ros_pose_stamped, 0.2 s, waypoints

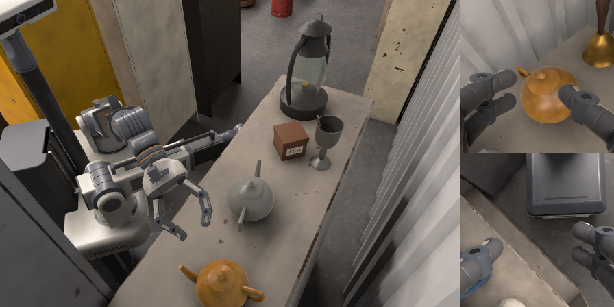R 444 -70 958, -45 -12 -88, -3 99 -12, 59, tips 0 -39 146, 12 37 147, -12 37 147. L 297 -551 1480, 30 -83 -46, -93 -15 -33, 36, tips 0 27 145, 12 -26 147, -12 -26 147. Camera 300 -900 2069, 15 65 -74, 96 -27 -4
right_pose: {position: {x: 0.4444, y: -0.0698, z: 0.9579}, orientation: {x: 0.000, y: -0.970, z: 0.061, w: 0.234}}
right_gripper: {position: 0.0592}
right_thumb: {thumb_x: 0.0000, thumb_y: -0.0389, thumb_z: 0.1456}
right_index: {index_x: 0.0115, index_y: 0.0374, index_z: 0.1465}
right_middle: {middle_x: -0.0115, middle_y: 0.0374, middle_z: 0.1465}
left_pose: {position: {x: 0.2973, y: -0.5512, z: 1.4801}, orientation: {x: 0.594, y: -0.616, z: 0.472, w: 0.211}}
left_gripper: {position: 0.0359}
left_thumb: {thumb_x: 0.0000, thumb_y: 0.0270, thumb_z: 0.1454}
left_index: {index_x: 0.0115, index_y: -0.0258, index_z: 0.1468}
left_middle: {middle_x: -0.0115, middle_y: -0.0262, middle_z: 0.1470}

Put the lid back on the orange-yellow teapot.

finished: true
